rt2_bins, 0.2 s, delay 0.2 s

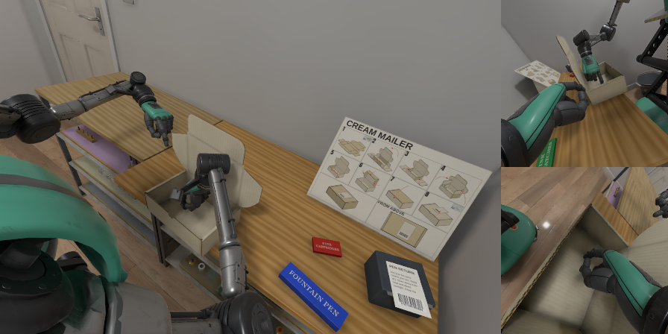R 428 -18 790, 10 -27 -96, 5 96 -26, 0, tips 33 78 95, 29 109 121, 5 40 64, -10 38 59, -22 38 54. L 491 254 872, -23 -36 -90, -7 93 -36, 0, tips 33 -78 94, 29 -110 121, 5 -40 64, -10 -37 59, -22 -37 55. Base. Camera 96 -361 1354, 67 41 -62, 60 -79 14

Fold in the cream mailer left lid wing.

0 128 127 127 127 128 128 255 128 128 128 128 128 128 128 128 128 128 128 128 128 128 128 135 110 122 120 133 127 255 128 128 128 128 128 128 128 128 128 128 128 128 128 128 128 128 128 128
